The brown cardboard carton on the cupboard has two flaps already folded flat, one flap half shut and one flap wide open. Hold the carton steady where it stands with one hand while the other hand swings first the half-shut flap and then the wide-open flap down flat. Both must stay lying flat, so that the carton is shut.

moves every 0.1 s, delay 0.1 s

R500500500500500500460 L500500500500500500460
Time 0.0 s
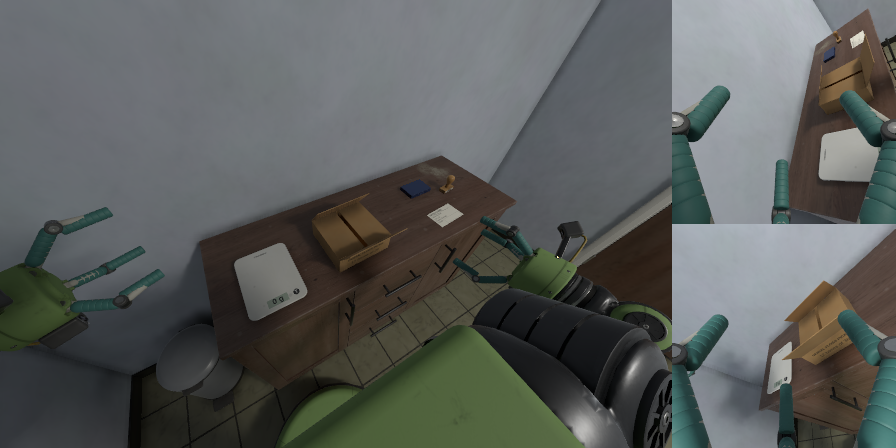C548 R570584322439506579576534556102e572609223 L430562302564507577573525437102e406611214

R498501509498500498460 L506506505499501502460
R494503523495501495460 L516515512498502505460
R488506540492502492460 L527526522497503509461
R483508554489503489460 L536535530496503512500
R478510562487504487460 L541541535496504514500
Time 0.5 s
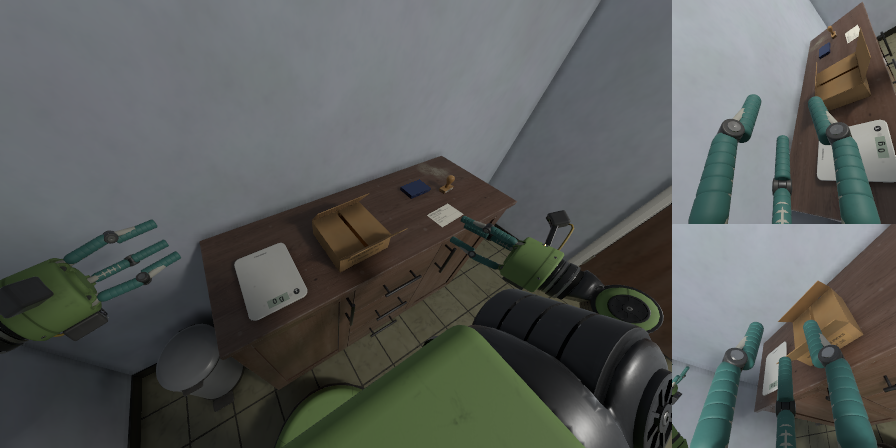C548 R568586329440514579578533554033e576609226 L435567306565512575571528435051e407611216

R475510565486505485477 L544545536495504515500
R471510564485505485500 L544547536495504515500e514505528
R467510563486505485500 L544548536495504515500e516505530
R463510561486505485500 L544549536495504516500e518504531
R460511559486505485500 L543549536495505516500e519502532
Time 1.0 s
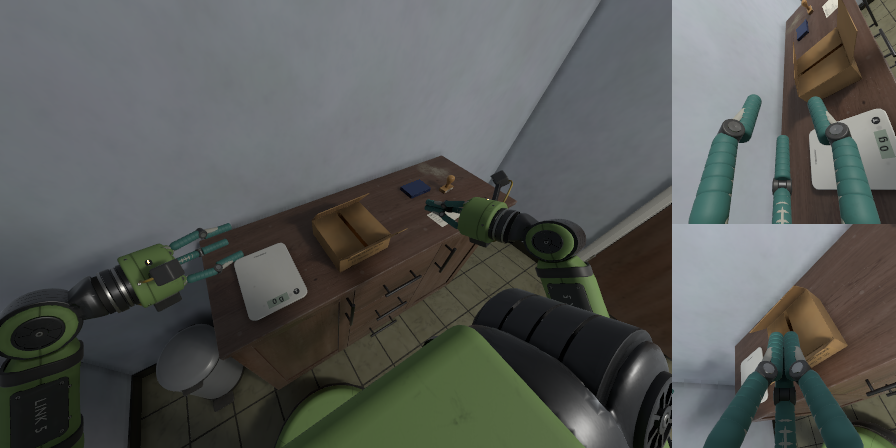C548 R558590353448539576585528544002e596603247 L452583319565528571561537430051e411613225

R457511556485505485500 L543550536495505516500
R454511552485505485500 L542551536495505516500
R456510545487505486500 L538547532495504514500
R462508536489504487500 L532540527496503512500
R468507529491504489500e494453564 L526534522496503510500
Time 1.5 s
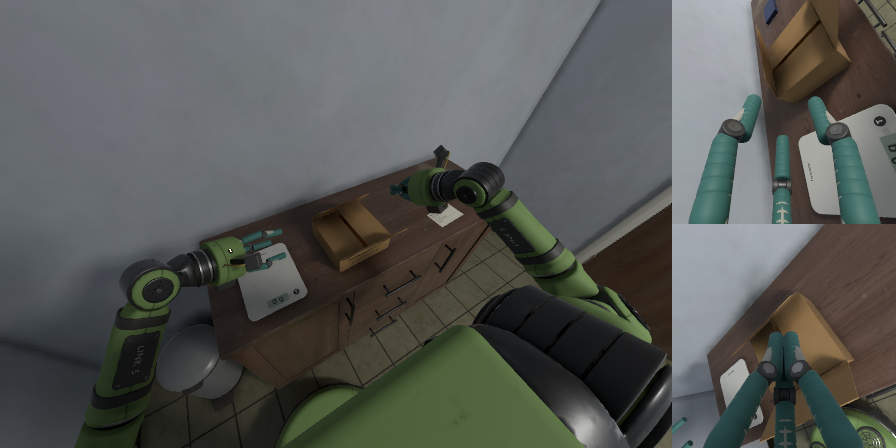C548 R541594373461561568592520535002e605590283 L468602332562545564548543424051e418613236

R472506524492503491500 L523529519497502509500
R474506521492503492500e477480548 L521528518497502509500
R473506520492503492500 L521528519497502509500
R470507520492503492500 L521528519497502509500
R465507520492503492500 L522531520497503509500
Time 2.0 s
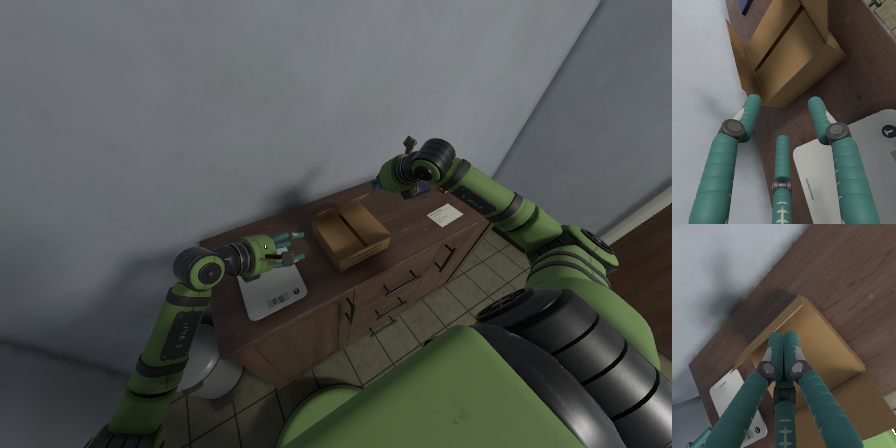C548 R529597384472574561595512529002e597578308 L477614340557556560540545420051e425612246

R456508521490503490500 L526536523497503510500
R448508521489503488500 L529542527496504512500
R447508519489502488500 L529542526496503512500e529491527
R454505515491502490500 L525536523497503510500
R469503509494501493500 L516524514498502507500
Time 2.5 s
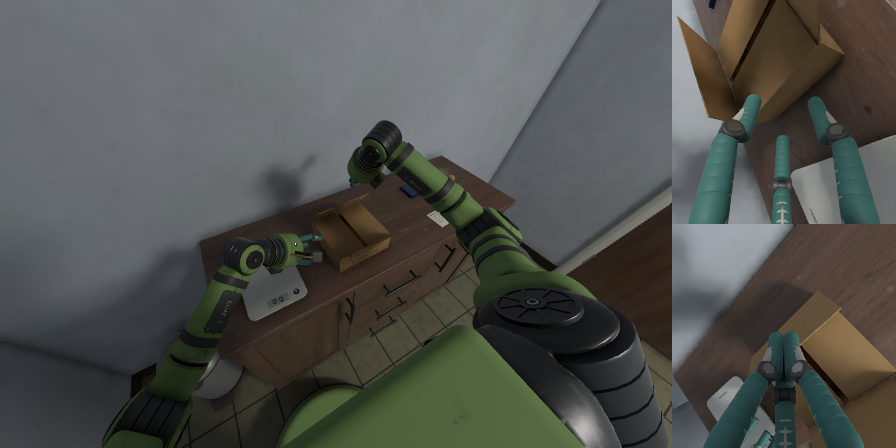C548 R514601391484584552597503525002e576582321 L487627349552565555530547417051e432610253

hold
hold
hold
hold
R499502501 L501501502
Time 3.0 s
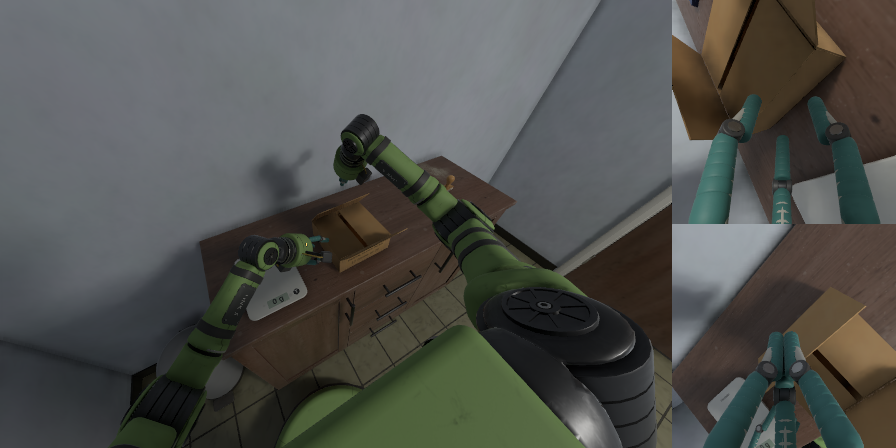C548 R508601393488587549597500524002e565582327 L490632351549568554527547416051e436608257

R499510501 L505507507
R500520503 L510512512
R499528505 L512516516
R498531508 L512516518
R498531507 L509514514
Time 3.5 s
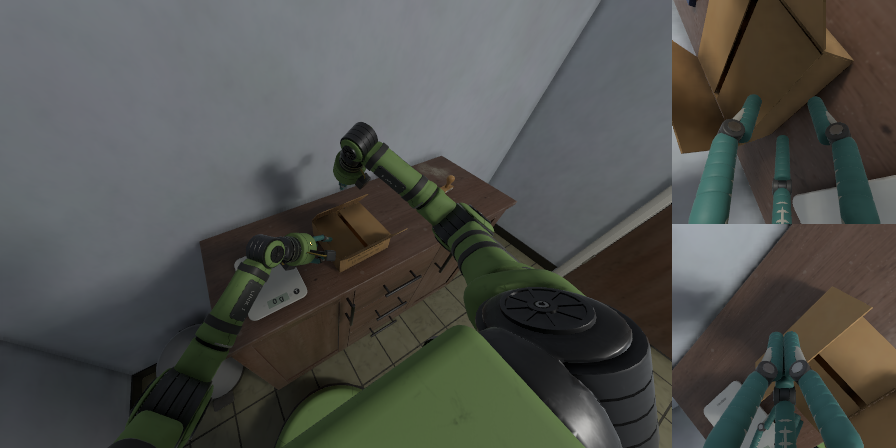C548 R508608394488587548597500524002e565584326 L493636355549568554527547416051e440607260

R498529504 L507511510500499500496
R502524499 L505509505
R506520492 L503508502
R510516486500501500500
R512514480499501500500
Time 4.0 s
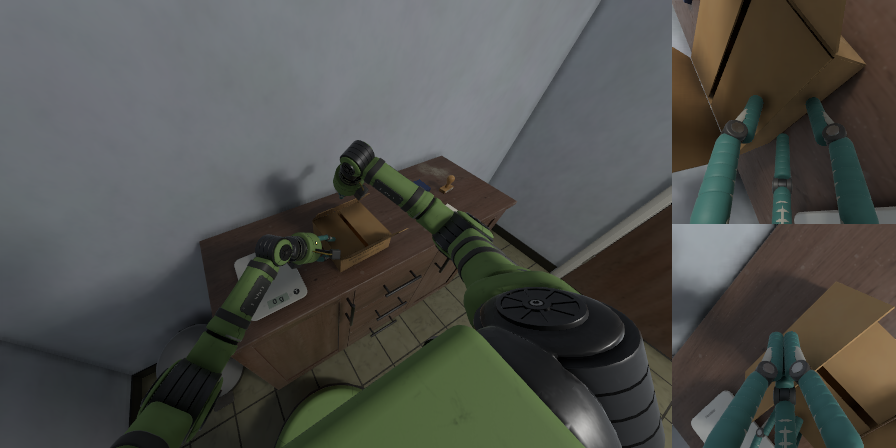C548 R508617394488587549597500524002e566587324 L495639358549568554528547416047e442606262

R514516477
R515520476498501500500
R514525478
R512529481
R509529485
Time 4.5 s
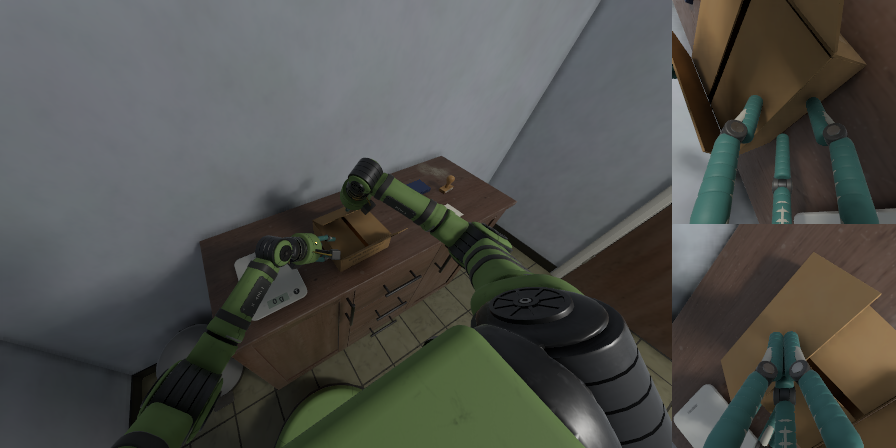C548 R513625385489587548597500523002e575590318 L495639358549567555528548417047e442606262

R506527490
R504522494499500500500
R502516497 L501504500
hold
R501501499 L501503500
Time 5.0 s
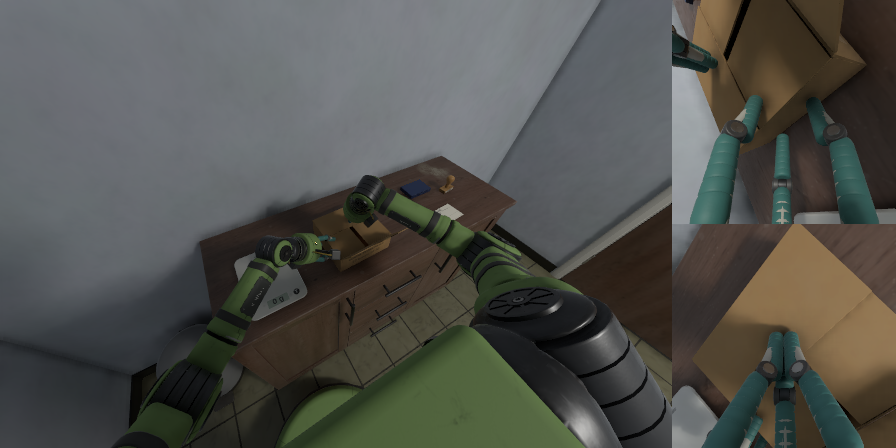C548 R515632382489587547597500522002e578592315 L495639358549567555528548417047e442606262

R504483493 L500498500
R509463485498501499500 L499492500
R516449474497502499500 L495486503
R522447463495502499500 L491483507
R528455453493502498500e528479494 L486486515
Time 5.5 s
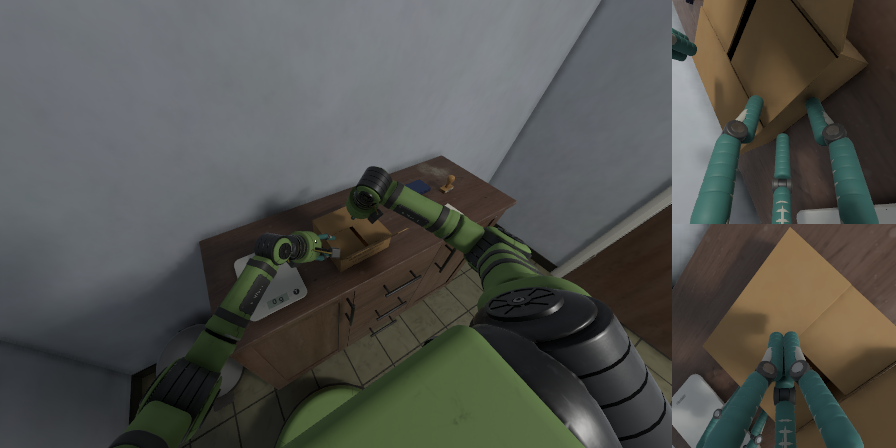C548 R518620376490588545598501521002e582587315 L494636358549568554528547416047e441605262

R531463447491502498500 L484492521
R534470444490503497500 L485499524
R536475442490503497500 L489504521
R537485440490504497500 L495509515
R537496440491504497500 L500512509500500500497
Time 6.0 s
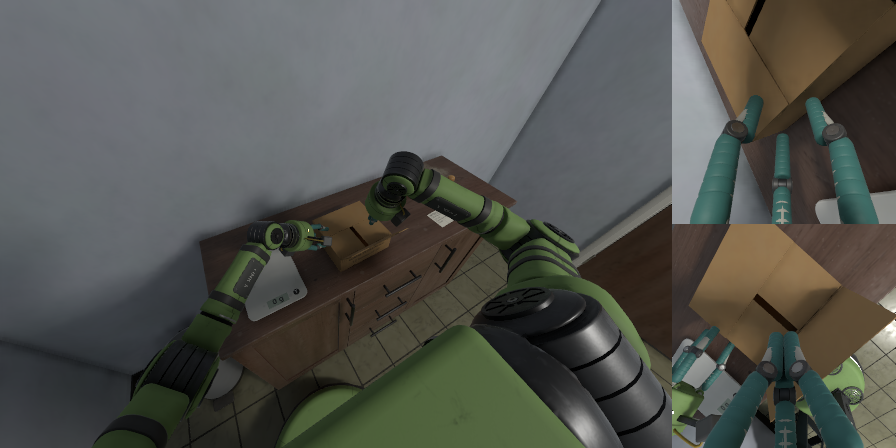C548 R529609357493593537598501518002e593580311 L490635365549568554527547416047e441600267

R531514447492504498500 L502512505
R524529457 L502511503
R513544474496501499500
R503555492 L500506501
R494543509500499500500
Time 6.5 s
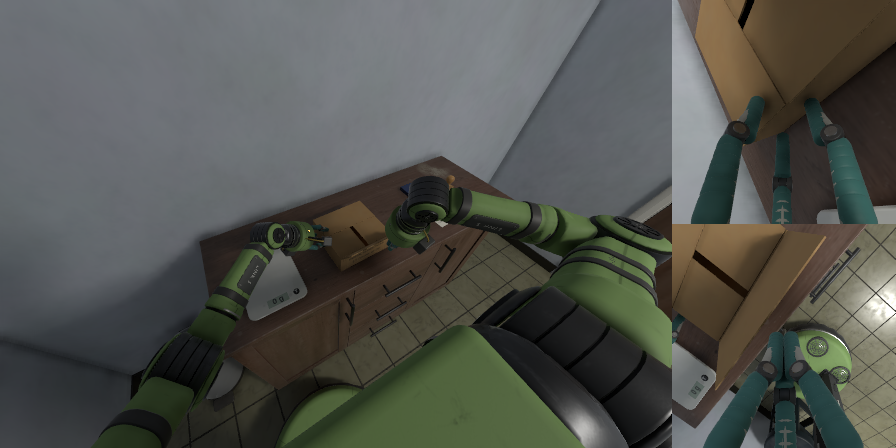C548 R539619340496595530599500514002e607568301 L490638368550568554527547416044e443598270

R489516520501498501500
R484490528503498501500
R481477533504498501500
R477479538505497501500
R474486543507497501500
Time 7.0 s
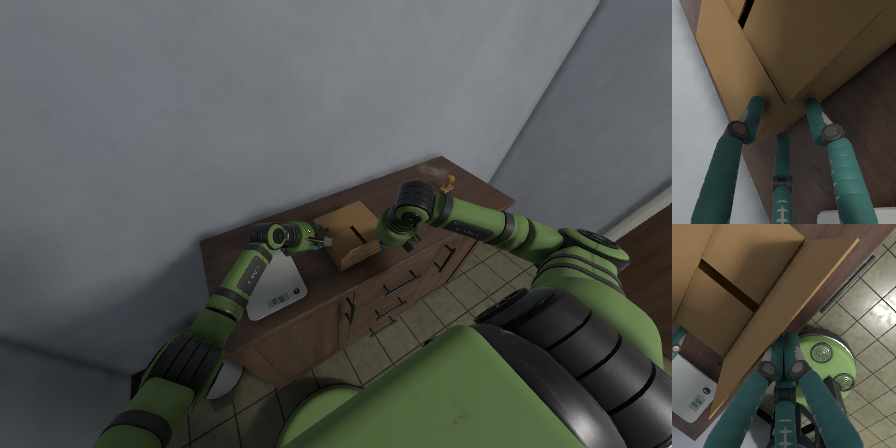C548 R534620348494595532599500516002e602576303 L490638368550567555528548416045e443598270

R473498546508497501500
R472510547508497501500
R475522542507497501500
R479531536506498501500
R484534527505498501500
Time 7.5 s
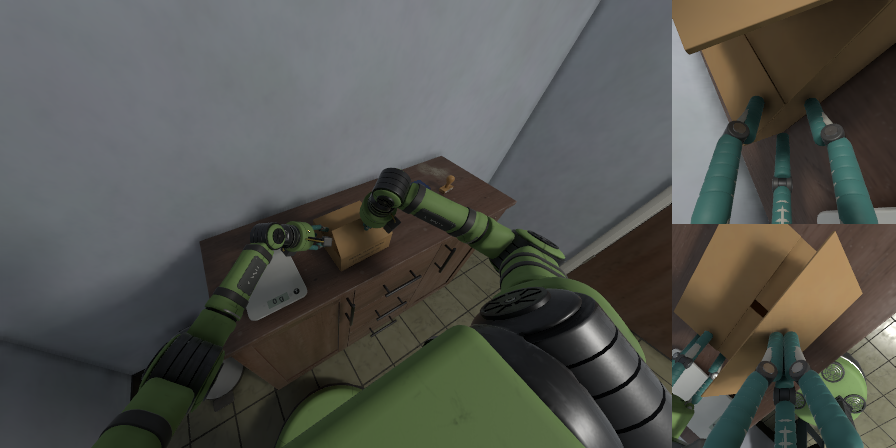C548 R525621365492592539598500520002e590586310 L490638368550567555528547416045e443598269

R489533519504499501500 L500505500
R494527511
R497521506
R499515503
hold
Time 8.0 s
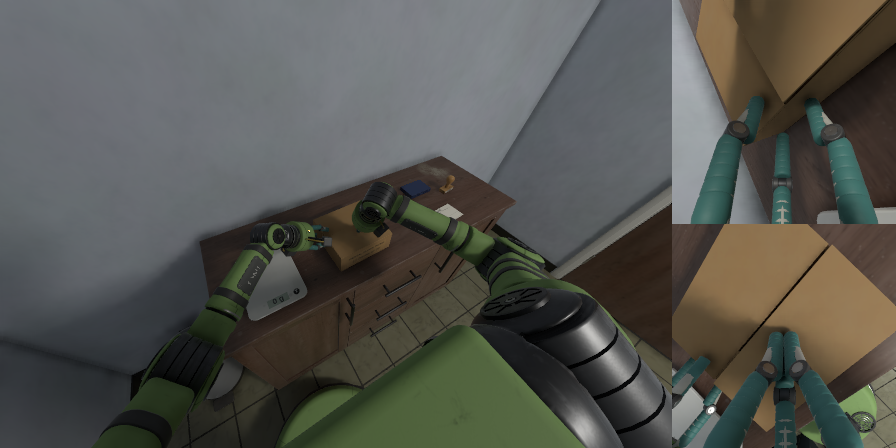C548 R521632371491590543598500521002e585592310 L490638368550567555528548416045e443598270

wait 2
R500504502
R500498502 L500502500
R500489501500500500534 L500498499
R501473498 L497492496
R502455493500500501540 L494484491499500501506e491507493
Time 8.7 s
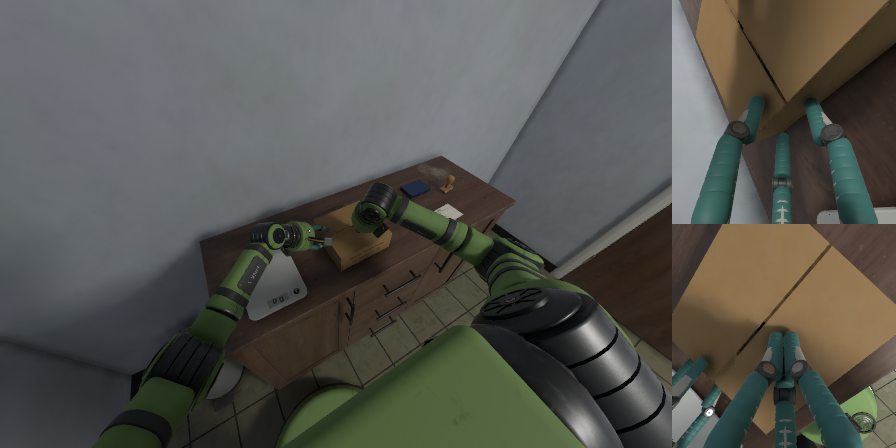C548 R521632371491590543598500521003e585591310 L490638368550568555528547416044e443598269

R503444488500500500540 L487474481e482513485
R503441485500500500519 L480467471500500500515
R503446487 L474464463
R502454489 L472465459
R502466492 L475470462
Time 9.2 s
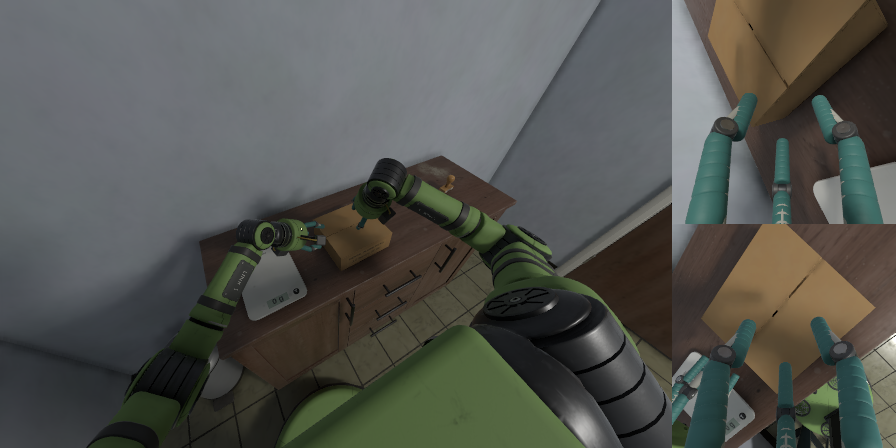C548 R522613367490589544598500521058e586585314 L485629361549568554528547416059e436602264

R502476495e500488507 L479476468
R501486497 L487484478
L493492488
hold
hold
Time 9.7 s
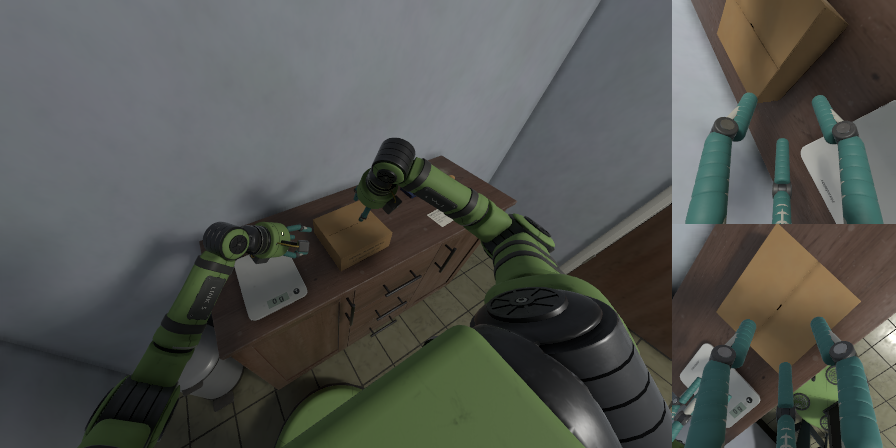C548 R522603365491590544598500521058e586581316 L477620350549568554528547416059e427605257

hold
hold
hold
hold
hold
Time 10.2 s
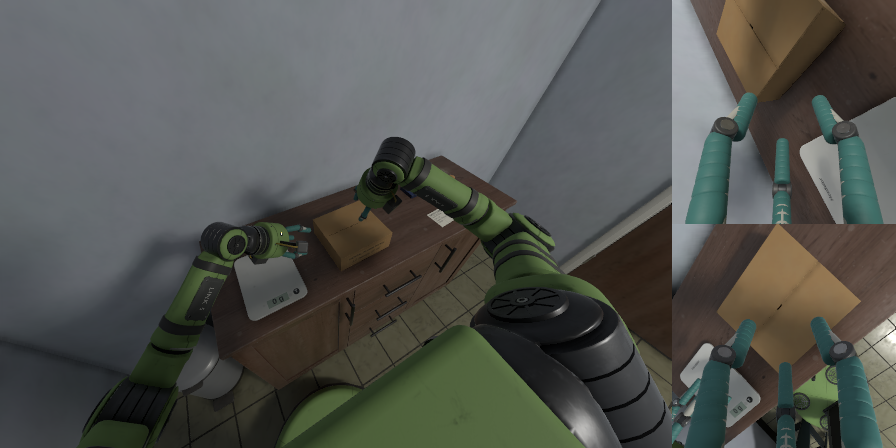C548 R522603365491590543598500521058e586581316 L477620349549568554527547416059e427605257

hold
L500500500
hold
hold
hold
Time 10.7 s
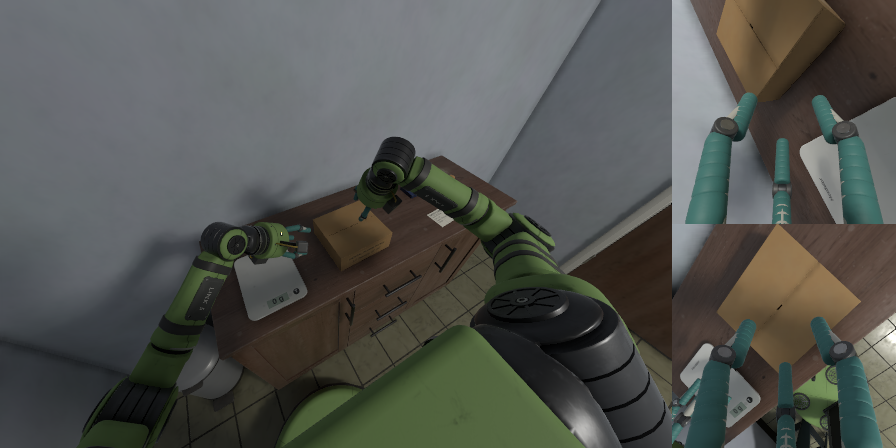C548 R522603365491590544598500521058e586581316 L477620349549568554527547416059e427605257

done
